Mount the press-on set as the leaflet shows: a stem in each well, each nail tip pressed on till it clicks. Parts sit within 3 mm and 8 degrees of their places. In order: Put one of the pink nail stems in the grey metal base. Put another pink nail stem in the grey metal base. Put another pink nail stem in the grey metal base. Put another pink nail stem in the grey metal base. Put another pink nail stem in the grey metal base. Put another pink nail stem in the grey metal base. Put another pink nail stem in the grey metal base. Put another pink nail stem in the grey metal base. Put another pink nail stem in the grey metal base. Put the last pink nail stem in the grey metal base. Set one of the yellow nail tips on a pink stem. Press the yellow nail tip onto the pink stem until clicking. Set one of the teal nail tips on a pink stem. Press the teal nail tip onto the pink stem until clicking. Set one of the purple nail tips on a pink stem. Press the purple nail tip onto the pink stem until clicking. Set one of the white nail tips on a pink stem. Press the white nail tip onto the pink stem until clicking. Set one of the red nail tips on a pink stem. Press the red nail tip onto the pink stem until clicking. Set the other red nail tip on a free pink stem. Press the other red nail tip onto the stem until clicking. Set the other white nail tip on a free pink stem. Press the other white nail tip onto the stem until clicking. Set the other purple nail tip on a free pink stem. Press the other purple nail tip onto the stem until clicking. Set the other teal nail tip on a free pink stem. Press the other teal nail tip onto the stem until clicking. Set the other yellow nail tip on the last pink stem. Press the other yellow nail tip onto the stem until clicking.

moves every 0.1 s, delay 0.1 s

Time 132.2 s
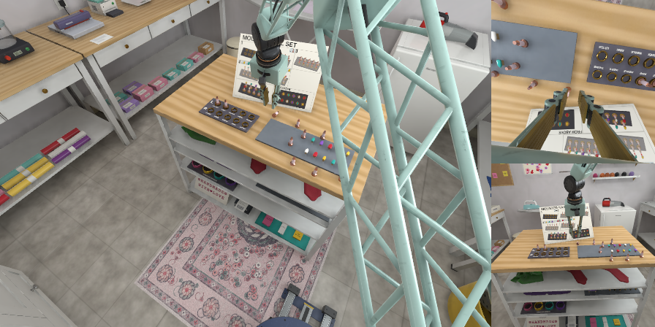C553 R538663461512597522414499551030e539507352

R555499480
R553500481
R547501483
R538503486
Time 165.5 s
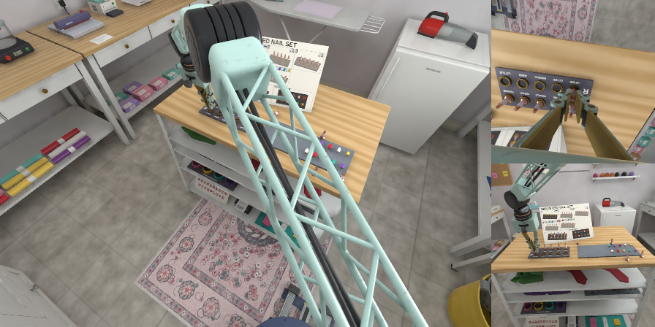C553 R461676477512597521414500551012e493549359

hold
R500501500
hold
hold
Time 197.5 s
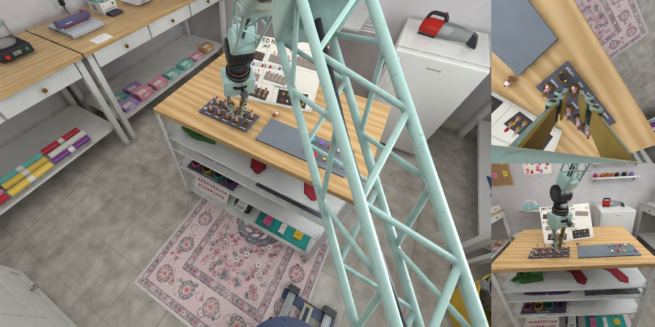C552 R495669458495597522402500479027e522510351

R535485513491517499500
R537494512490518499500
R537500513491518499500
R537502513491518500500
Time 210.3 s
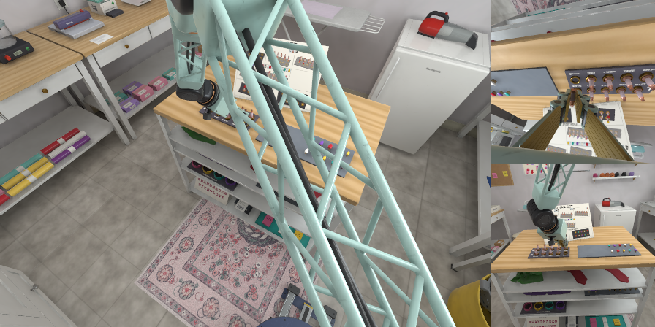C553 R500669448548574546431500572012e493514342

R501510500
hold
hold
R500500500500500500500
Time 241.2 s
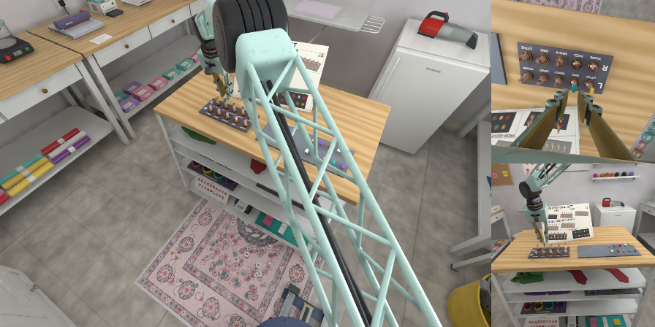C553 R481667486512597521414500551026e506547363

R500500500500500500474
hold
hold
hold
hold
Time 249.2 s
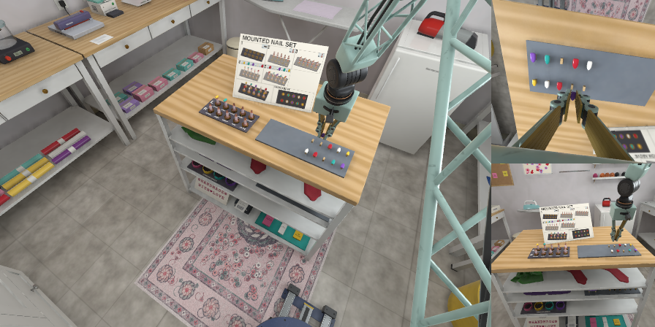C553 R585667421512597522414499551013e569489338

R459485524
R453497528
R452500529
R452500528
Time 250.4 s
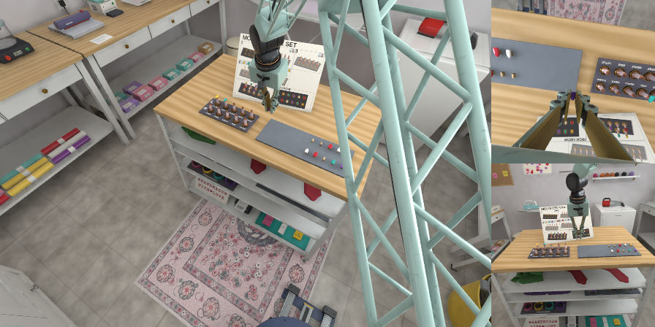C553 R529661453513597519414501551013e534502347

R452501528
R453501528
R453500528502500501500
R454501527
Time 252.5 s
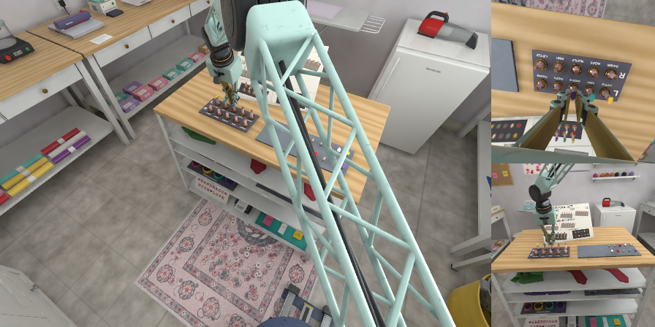C553 R490672477512597521414500552013e510534360

R500502500500500500513
hold
hold
hold
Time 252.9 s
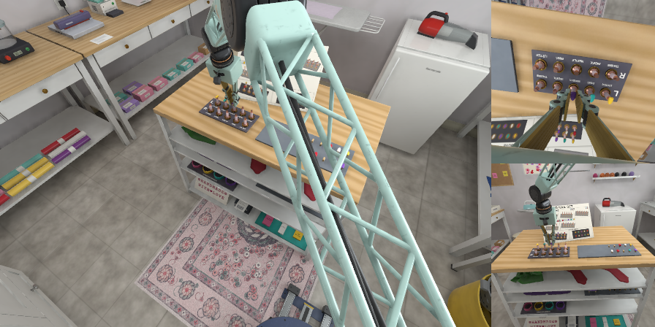C553 R490672477512597521414500552020e510534360

hold
hold
hold
R501493501
R502487503
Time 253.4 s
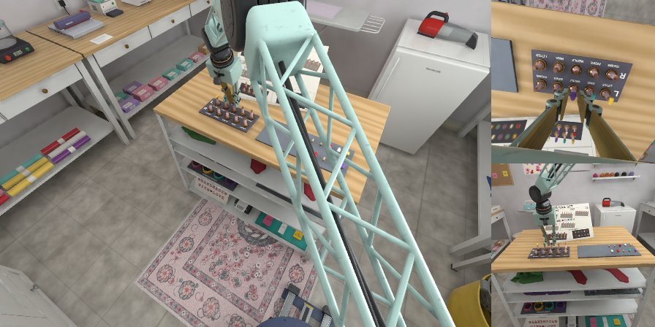C553 R490672477512597521414500552026e510534360

R504486507
R506492510
R505498508
hold
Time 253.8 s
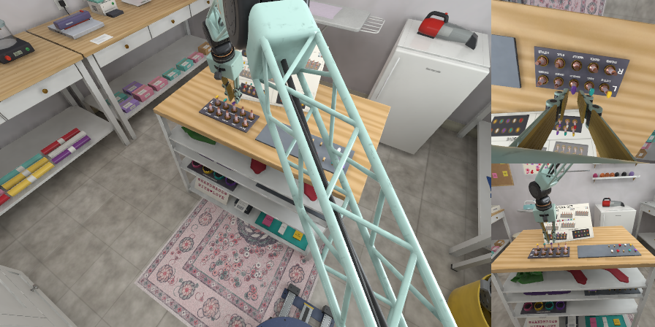C553 R491668479512597521414500552026e512534360

R500499500
R500499500500500500474
hold
hold
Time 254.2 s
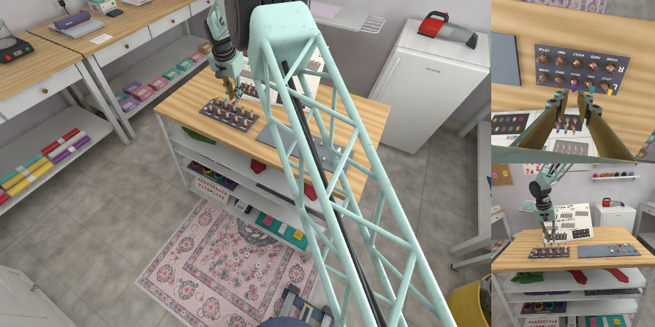C553 R492667480512597521414500552022e512534360

hold
hold
hold
R500501500
R500503500
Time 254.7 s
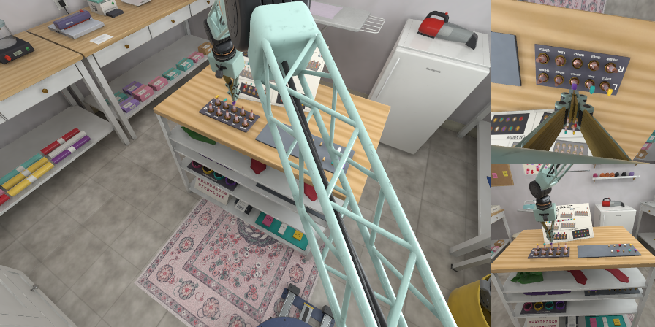C553 R492667480512597521414500552000e512534360

R500506500
R500506500
R500504500
hold
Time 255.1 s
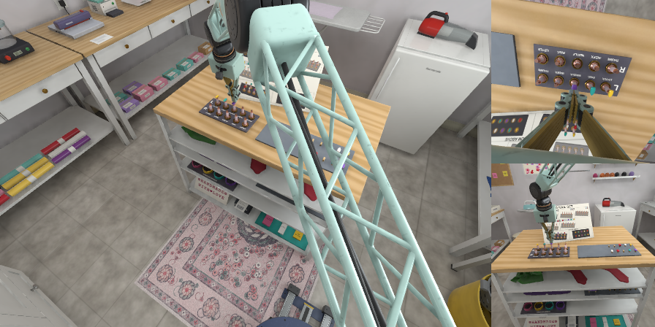C553 R492669480512597521414500552000e512535361

hold
hold
R500505501
R500507501
R501510501
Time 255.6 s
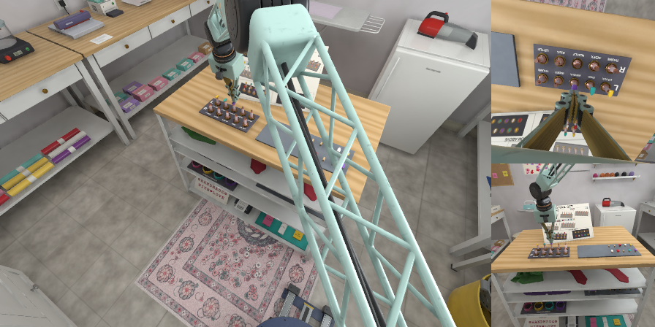C553 R491669480512597520414500551000e512536361

R501511500
R501511500
R501510500
R500506500
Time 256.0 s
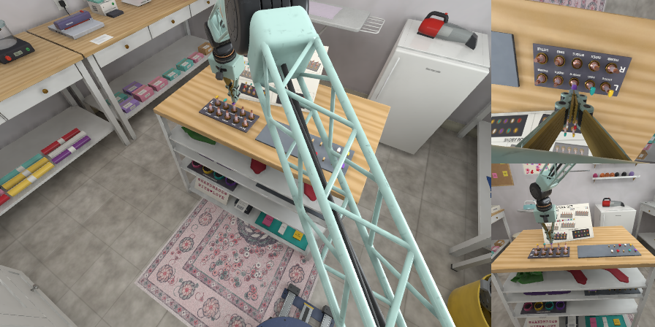C552 R491669480512597520414499551000e512536361

R500502499
R500501499
hold
hold
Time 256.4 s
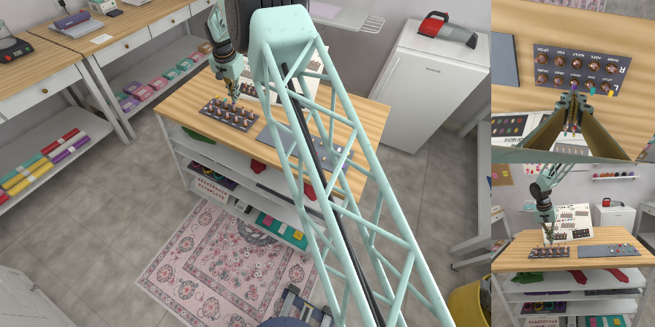C553 R491669480512597520414500552000e512536361

R506488494500500500520
R515476487
R528476475
R537490466499500500500
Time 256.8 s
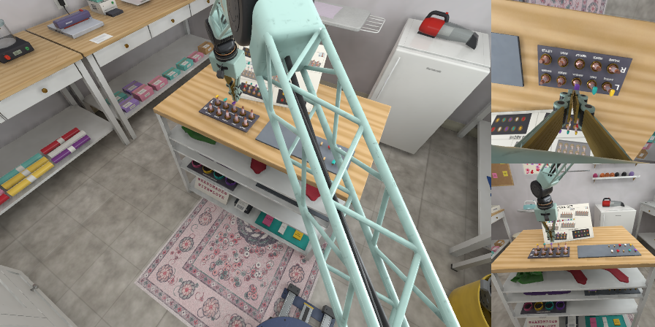C553 R494665477512597521414500552008e514529359

R542501461498500500500
R543499460497500501500
R544499460
R544500460
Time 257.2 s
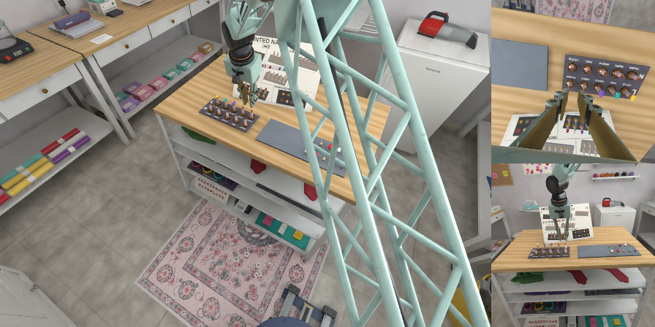C553 R513662460511597521414498551026e526507350

R543500460496501500500
R543500460
R544500461496500500500
R544500461
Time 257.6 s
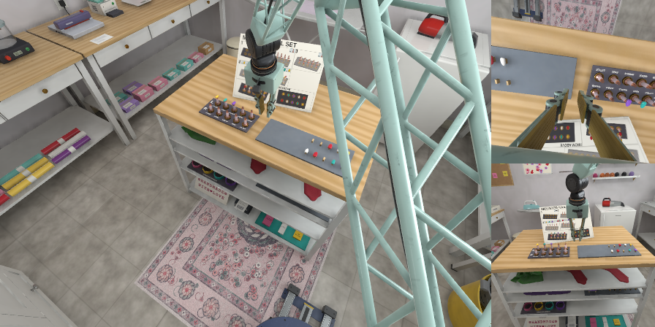C553 R528662446510597520414498551026e534498345

R544500461497500500500
R543500461
R543499461497500500500
R543501461496500500500
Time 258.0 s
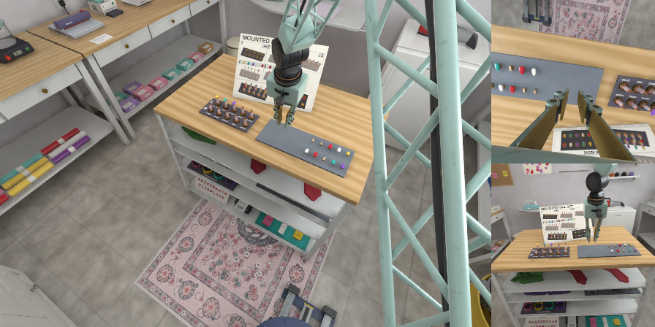C553 R546662429509598519414498551026e545488338

R543503461
R540507463
R531516472
R520525482
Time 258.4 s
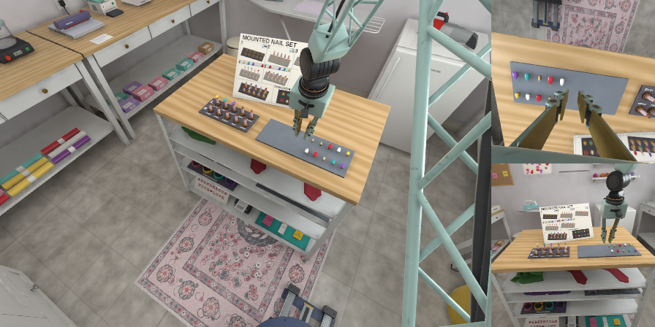C553 R563663414508598517414498550026e556482333

R509526492497500499500
R503518497
R501509500
R500504500
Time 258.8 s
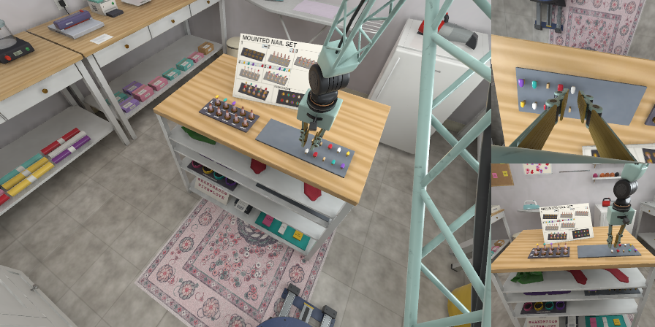C553 R569673408508598515414500550026e560487338

hold
hold
hold
hold
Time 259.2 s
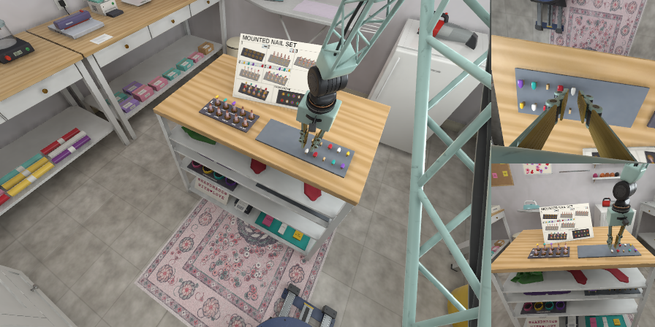C553 R569673408509598515414500551026e560487338

R500506501
R500512501
R500516501
R500515500
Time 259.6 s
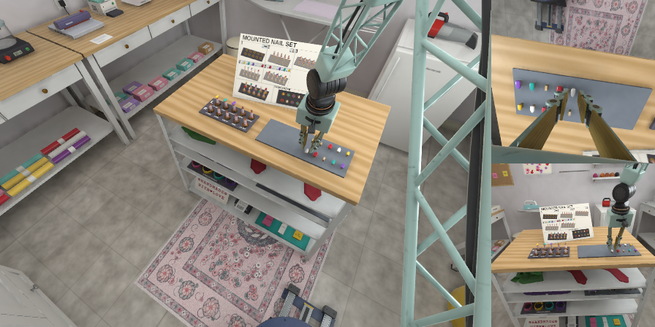C553 R569676409509599515414500551026e560489339

R500512500
R500508501
hold
R500501500
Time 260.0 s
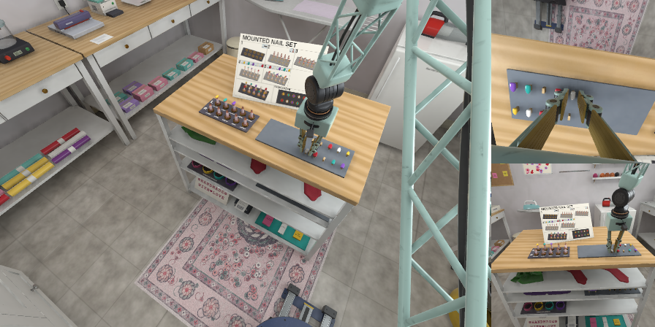C553 R569681409509598515414500551026e560492342

R501500499500500500474
hold
R500500500
hold
hold
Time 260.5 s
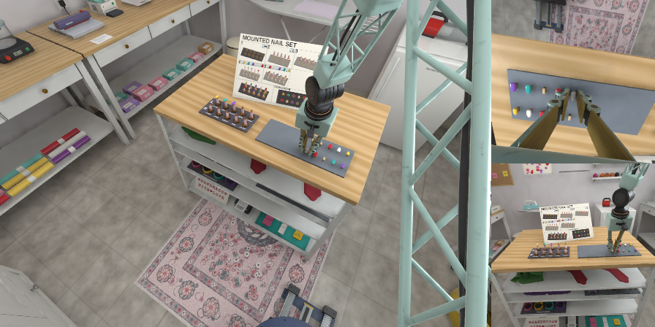C553 R569681409509598515414500551014e560493342

hold
hold
hold
R500483500
R499466501
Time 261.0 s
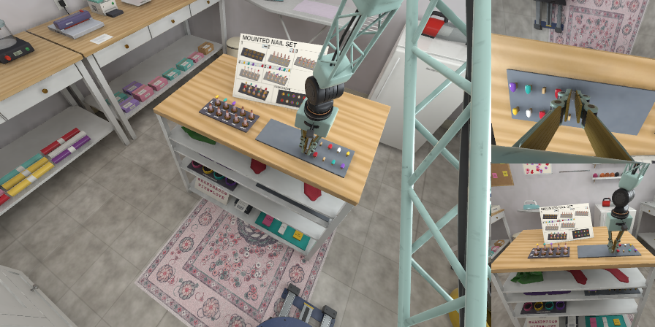C553 R569681409509598515414500551011e560493342

R492454506
R483458515
R472472526
R463485533
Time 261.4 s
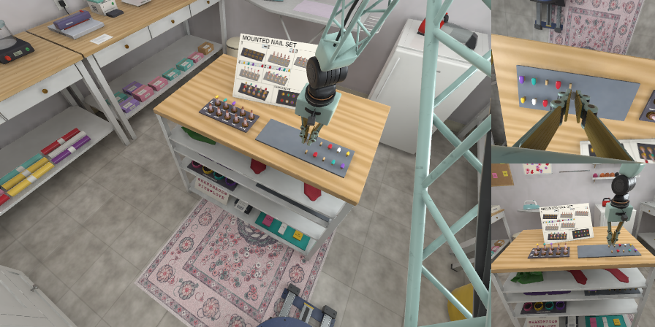C553 R566665411509598516414500551011e557483334

R458498537
R457500538
R458500538502500501500
R458501538
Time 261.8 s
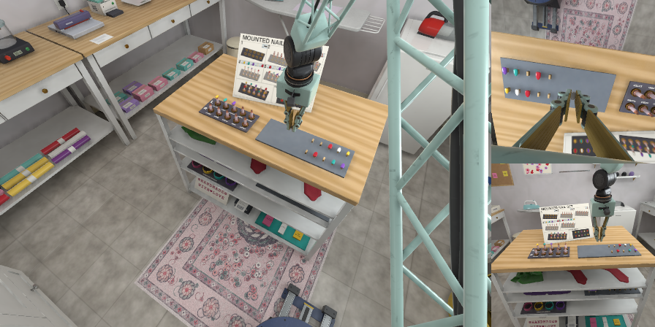C553 R550661426510599513414502551011e547488338

R458501537
R458501537
R458501538
R458501538
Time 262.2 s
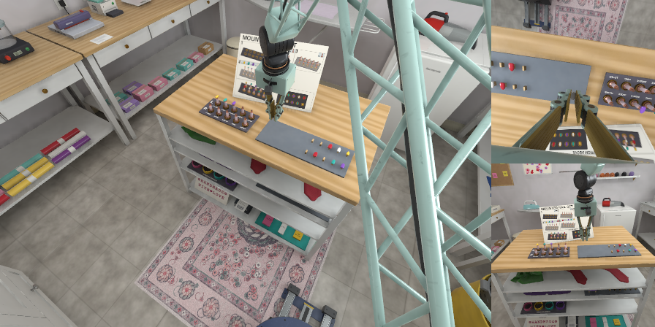C553 R531661443509599513414501551011e535500346

R458501537
R459501537
R459501537
R461502536
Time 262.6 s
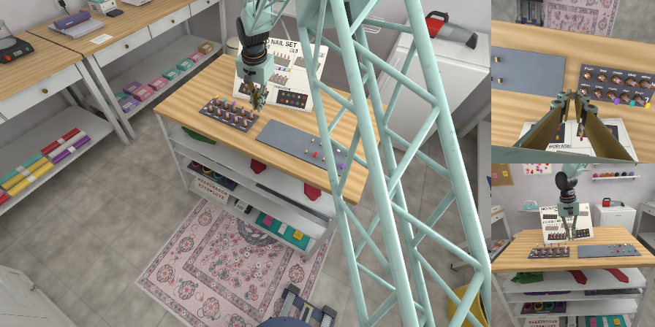C553 R516661456509599513414501551011e527509351

R467507530
R475511523
R485515513
R494514506
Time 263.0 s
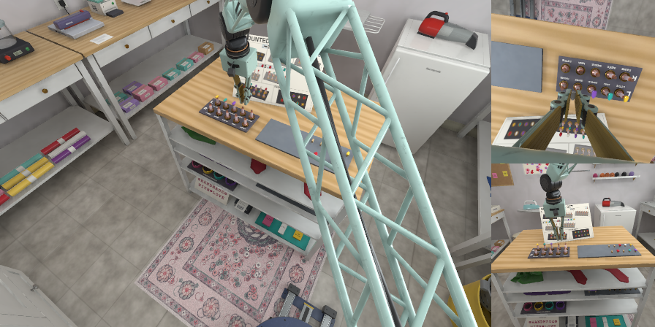C553 R502663469510599513414502551011e519523357

R500509501502500501500
hold
hold
hold
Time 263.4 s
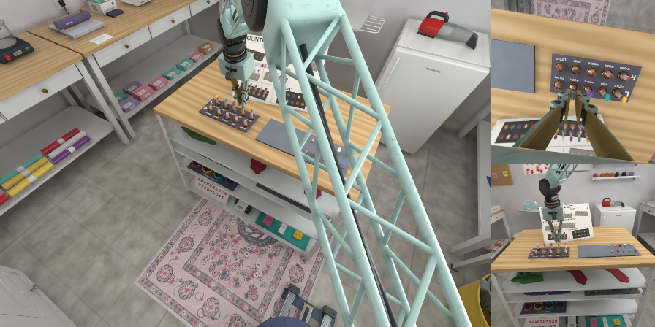C553 R500667470509598515414500551011e519525358

hold
R501506500
R501511500
R501513500
